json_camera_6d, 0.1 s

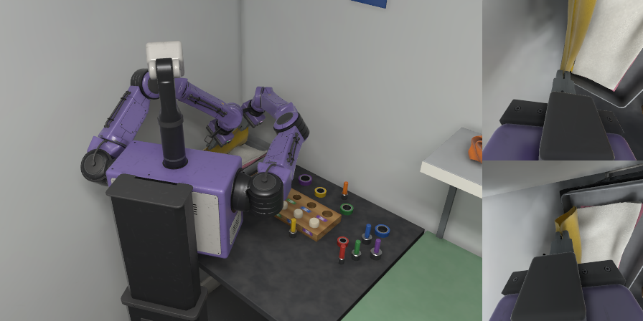R 6 -137 2025, -38 47 80, 61 78 -17, 2. L -114 -59 1912, -38 47 80, 60 78 -17, 2. Base. Camera 1159, -2 -82 -57
{"right": {"position": [0.006, -0.137, 2.025], "rotation": [0.700, -0.418, 0.579, 0.605, 0.778, -0.170], "gripper": 0.002}, "left": {"position": [-0.114, -0.059, 1.912], "rotation": [0.700, -0.414, 0.581, 0.602, 0.780, -0.170], "gripper": 0.002}, "base": [0.000, 0.000, 0.000]}

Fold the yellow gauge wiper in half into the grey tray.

{"right": {"position": [0.019, -0.126, 2.020], "rotation": [0.700, -0.416, 0.580, 0.620, 0.757, -0.206], "gripper": 0.000}, "left": {"position": [-0.107, -0.049, 1.910], "rotation": [0.700, -0.412, 0.583, 0.617, 0.759, -0.205], "gripper": 0.000}, "base": [0.000, 0.000, 0.000]}
